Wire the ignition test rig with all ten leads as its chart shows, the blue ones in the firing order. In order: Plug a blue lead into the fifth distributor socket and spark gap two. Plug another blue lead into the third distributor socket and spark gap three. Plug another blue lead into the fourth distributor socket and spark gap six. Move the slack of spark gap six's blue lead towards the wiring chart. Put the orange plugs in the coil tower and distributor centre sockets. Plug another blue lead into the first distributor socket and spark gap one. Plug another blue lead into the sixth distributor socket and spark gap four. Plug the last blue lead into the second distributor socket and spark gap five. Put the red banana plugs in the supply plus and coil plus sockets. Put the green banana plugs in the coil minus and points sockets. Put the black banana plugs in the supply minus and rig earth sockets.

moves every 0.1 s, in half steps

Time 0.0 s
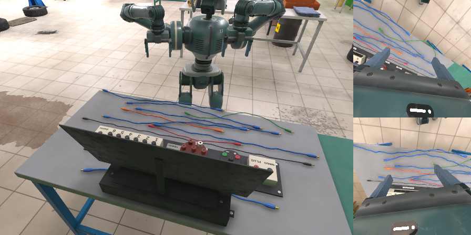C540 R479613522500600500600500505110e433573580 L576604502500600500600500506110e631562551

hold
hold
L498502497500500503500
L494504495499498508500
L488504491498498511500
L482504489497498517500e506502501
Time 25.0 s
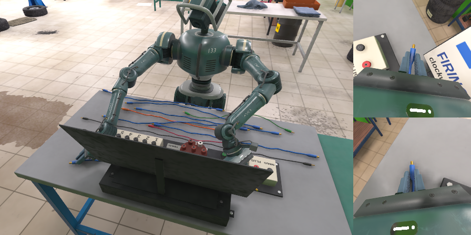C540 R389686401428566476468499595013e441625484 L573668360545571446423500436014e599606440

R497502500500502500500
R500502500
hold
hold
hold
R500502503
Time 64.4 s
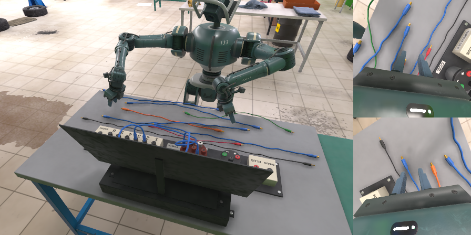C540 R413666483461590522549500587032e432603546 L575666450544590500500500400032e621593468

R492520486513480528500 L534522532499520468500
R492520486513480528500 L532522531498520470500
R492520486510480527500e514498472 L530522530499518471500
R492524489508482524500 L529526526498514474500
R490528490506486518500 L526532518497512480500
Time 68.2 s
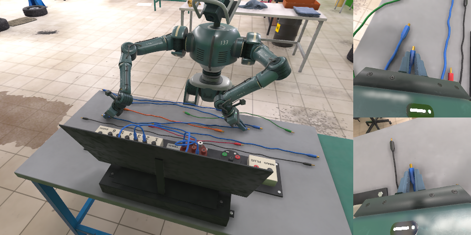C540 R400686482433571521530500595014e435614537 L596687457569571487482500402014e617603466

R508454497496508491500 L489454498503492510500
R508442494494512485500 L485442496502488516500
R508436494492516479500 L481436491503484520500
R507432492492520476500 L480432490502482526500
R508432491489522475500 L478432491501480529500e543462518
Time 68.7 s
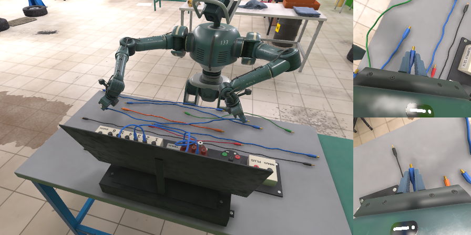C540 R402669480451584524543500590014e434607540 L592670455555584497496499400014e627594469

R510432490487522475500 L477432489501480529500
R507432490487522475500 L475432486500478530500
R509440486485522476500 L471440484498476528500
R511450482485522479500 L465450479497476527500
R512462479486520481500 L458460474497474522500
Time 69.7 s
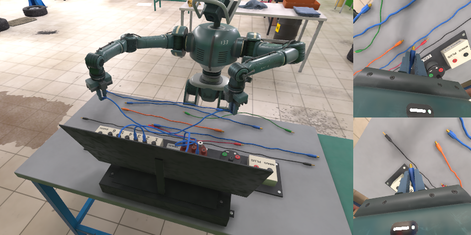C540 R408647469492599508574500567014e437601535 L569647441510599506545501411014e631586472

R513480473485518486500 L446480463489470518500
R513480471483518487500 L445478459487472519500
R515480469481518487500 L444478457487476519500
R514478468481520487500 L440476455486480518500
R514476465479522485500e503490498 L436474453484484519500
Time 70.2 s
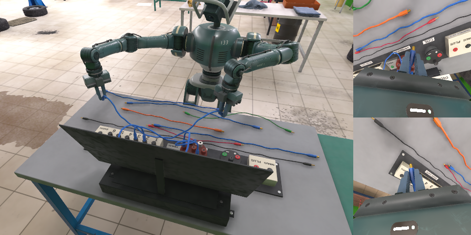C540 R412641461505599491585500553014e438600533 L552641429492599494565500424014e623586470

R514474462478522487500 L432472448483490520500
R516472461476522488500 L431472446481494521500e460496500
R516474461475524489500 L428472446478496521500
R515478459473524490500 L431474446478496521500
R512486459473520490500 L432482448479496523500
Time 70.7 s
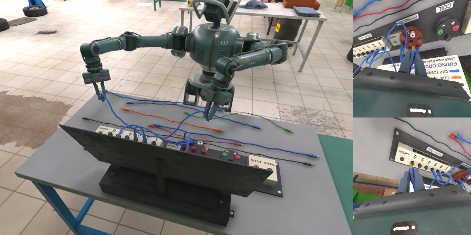C540 R416634450511593466594500533014e437599536 L533634414474593475569500428014e611586470

R514506455472516488500 L438502449479496523500
R515528452470512490500 L443524450478498524500
R515554449468508491500 L450550455475498523500e493534490
R515572449467504492500 L456568458475498523500e497540490
R515578452470500492500 L464576464478500521500e497546490
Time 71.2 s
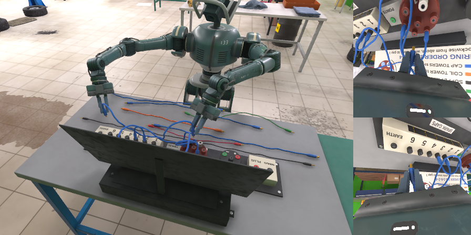C540 R420644437515580443597500525014e434609540 L520643403458580457571500429014e606595468

R512574459477498492500 L470574472483502517500e490548490
R509562468485500496500 L477562479489502513500e485540493
R506548481492500499500 L487548485495500506500e486530498
R505530489 L494532492e489524498
R501518494 L496520498e493512500
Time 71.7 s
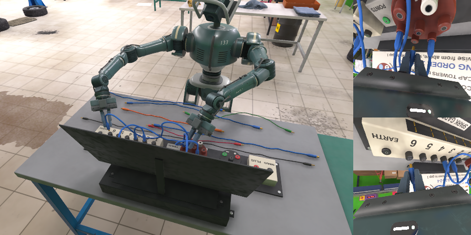C540 R422659430518572433597500525014e435618538 L515658397450572451570500429014e603605466

R500508497500500500500 Le494504499
L500502500
R501500502
hold
L500500500
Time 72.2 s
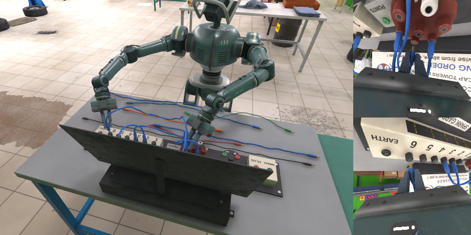C540 R422660430518572433597500525014e435618538 L515659397450572451570500429014e602605466

hold
hold
hold
hold
hold
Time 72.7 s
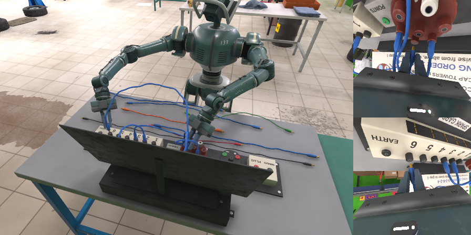C540 R422660430518572433597500525014e435618538 L514659397450572451570500429014e602605466

hold
hold
R500502500 L500504500
R498506501 L499508498
R498512501 L499512498
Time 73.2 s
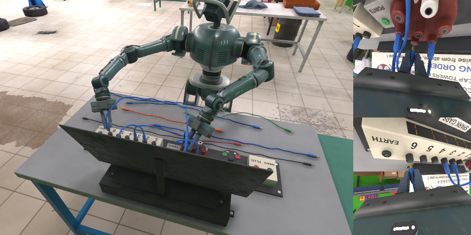C540 R421661430518572433597500525014e435619538 L514660397450572451570500429014e602606466

R500514503 L499512498
R501514502 L500514500
R500516500 L500514500
R500514500 L500514500
R500516500 L500516500500500500500
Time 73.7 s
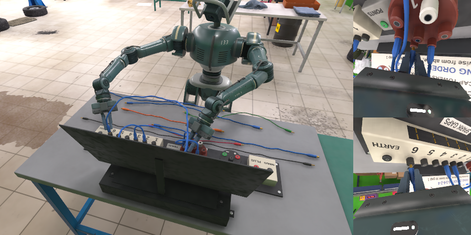C540 R421664430517571432597500525014e435620539 L514663397450571450570500429014e601608466

R500516500 L500516500
hold
hold
R500526500 L500526500
R500536500 L500536500
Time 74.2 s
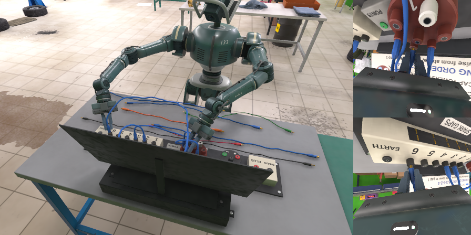C540 R421665430517570431597500525014e435621539 L514664397449570450570500429014e602608466

R500544500 L500542500
R501548502 L501548502
R500556503 L501556502
R500562503 L500560503
R500562503 L500558503
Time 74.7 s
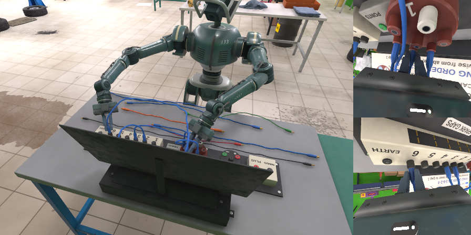C540 R421666431517568428597501524014e435623540 L515665397447567448570500429014e602610466

R500556503 L501550504
R500526500 L501526502
R499504498e503480490 L498504501e491490502
R500498500 L498498501e491486502
R500496500 L498496501
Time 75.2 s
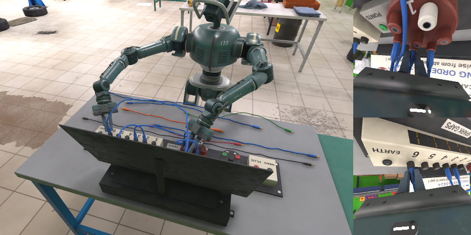C540 R421666430518571432597500525014e435621539 L514665397450571451570500429014e602609466

hold
hold
R500496500500500500510 L500496503500500500510
hold
hold
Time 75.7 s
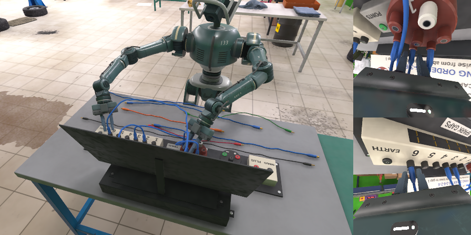C540 R421666430518571432597500525024e435621539 L515665397450571450570500429023e601608466

L498502501
hold
hold
R499496506 L500498503
R498486514 L502496506
R492472526 L506490508
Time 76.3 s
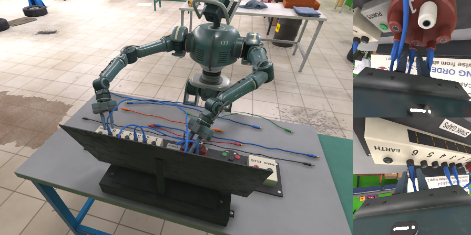C540 R421663432518572432597500525024e434620540 L515664397450571451570500429023e602608466

R488460538 L509484513
R488450551501500502500 L512480513
R488444558500498503531 L515480514
R494448556496496508500 L518478514
R502458553495492514500 L517476517
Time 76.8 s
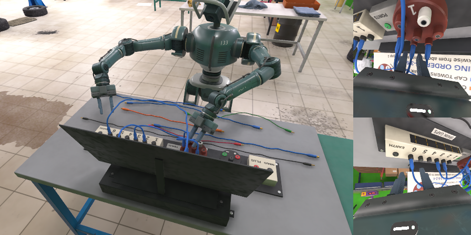C540 R418651445516571432596504526039e428615555 L518659401450571451570500429024e608603466

R510472547491488519500 L517474517
R518482541488486524500 L520472517
R523488538485486526500 L521472519
R526490535483484527500 L523472521
R526490535483482527500 L522474523
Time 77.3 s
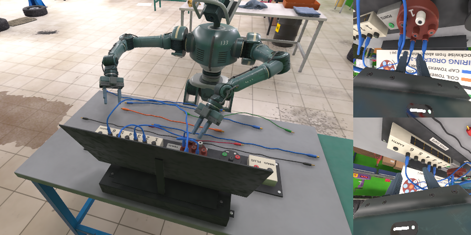C540 R424645457509565425589529536055e426613573 L524651406450571451570500429024e616596467

R526490535483482527500 L522478523503502498508e528476507
R526490535480482527500 L524484522505504496500
R529490536480482527500 L525490521505504494500
R529490533483482525500 L527496523507504492500
R527492530485482523500 L528498524508506491500
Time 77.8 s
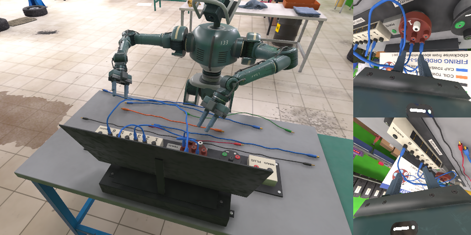C540 R432642467506553415568560542055e427612588 L531647413452576456568500427032e624592469

R526494525487484522500 L528502524510506490500
R526496518491484522500 L529502523509506488500
R524500512495484521500 L528502524509508488500
R523504508500486520500 L529502523508506491500
R524504505499488518500 L529504523508506491500e518488507
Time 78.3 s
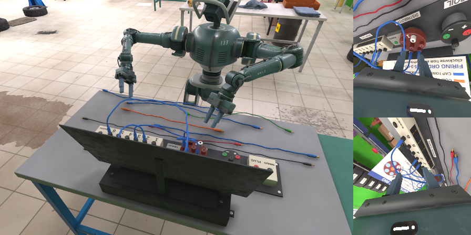C540 R439642471508549413548574547055e428612594 L539648420457583465563500423032e630591470

R524502502499488518500 L529502523509506488500e515488507
R524504505499488518500 L528502524509506488500e514494505
R524504505496488518500 L528502524507506490500
R522502503493490518500 L531502525507506490500
R524502502493490518500 L531500525509506488500
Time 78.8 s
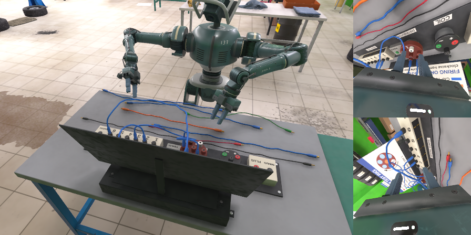C540 R445642472509547412529583548055e429611594 L548648427464590474558500419032e634589472

R525502504492490516500 L529502523509506488500
R525502504491490514500 L529502523507506490500
R522502503491490514500 L531502525507506490500
R524500502491490514500 L531500522508506487500
R524500502489492513500 L529502523508506487500
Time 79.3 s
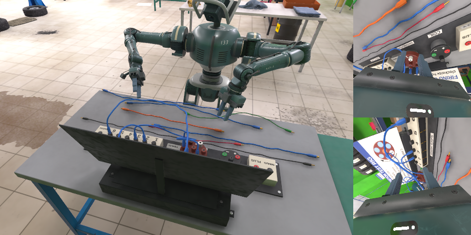C540 R452643473511541409512590542055e429611595 L556648433473595483554500416032e638588473

R524502505488492511500 L529502523507506490500
R524500505487492509500 L529502523507506490500e512488509
R524500502486492508500 L531500525506506488500e509488508
R521500502484492509500 L529500523506506488500e509494506
R524498502483492507500 L529502523506506488500
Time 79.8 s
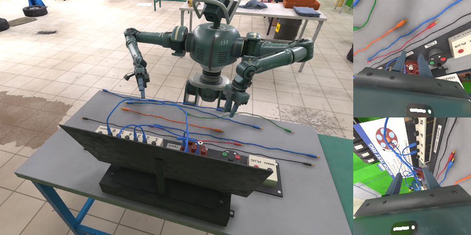C540 R458643474514531406502595532055e429612596 L563648439482598489549500413032e641586475

R524498502485492506500 L531502525506506488500
R525498504485492503500 L531500522506506488500
R522498503487494502500 L527500520507506490500
R518498501488494501500 L522500516506506491500
R514498502491496502500 L517500513502504493500
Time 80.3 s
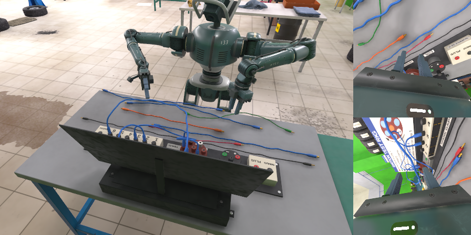C540 R465643475520519404497598519055e429614596 L571648445492600496544500410032e644585477

R508498501494498499500 L510500507502502496500
R506500501497498500500 L504500505
hold
L500500500
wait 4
R497500500
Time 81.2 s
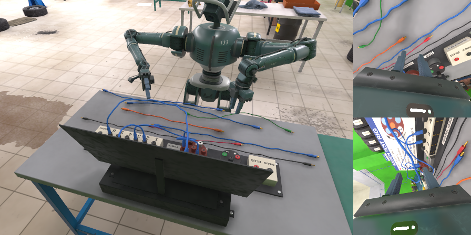C540 R466643475521518404496598517055e429614596 L572648446493600497543500410032e645585477

hold
hold
hold
R504502495
R507504490
R513506481
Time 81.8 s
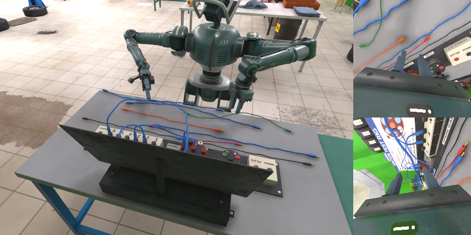C540 R466643474521517404496598517055e429614595 L572648446493600497543500410032e645585477

R518508474
R524512468
R527514465
R524514468
R520510473
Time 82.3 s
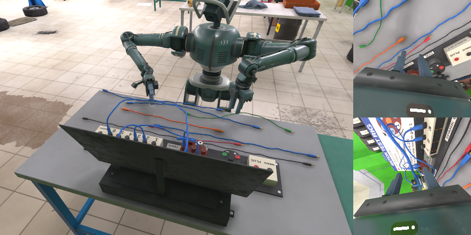C540 R472647465521517404496598517055e426613581 L572649446493600497543500410032e645585477

R516506481e497494462
R511504487e498494474
Re499498486
hold
R500500500
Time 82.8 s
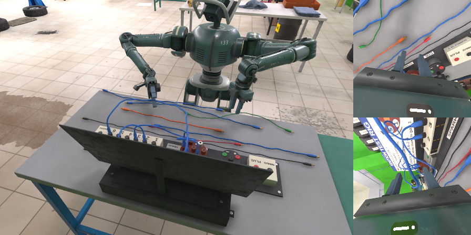C540 R475648462521517404496598517055e426612575 L572649446493600497543500410032e645585477

R500500500500500500460
R500500500500500500460
R500500500500500500460
R500500500500500500467
hold
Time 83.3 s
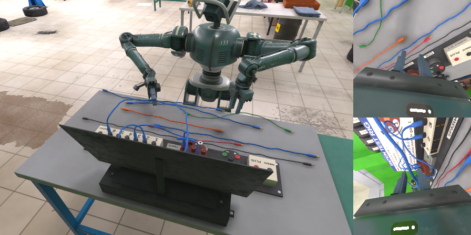C540 R475648462521517404496598517023e426612575 L572648446493600497543500410032e645585477

hold
hold
R500500500500500500497
hold
hold
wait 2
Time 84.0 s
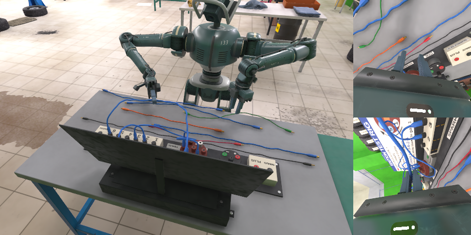C540 R475648462521517404496598517005e426612575 L572648446493600497543500410032e645585477

R495490496500502500500
R490480490500504500500
R483464480500506500500
R476450471500508500500
R472436461500510500500
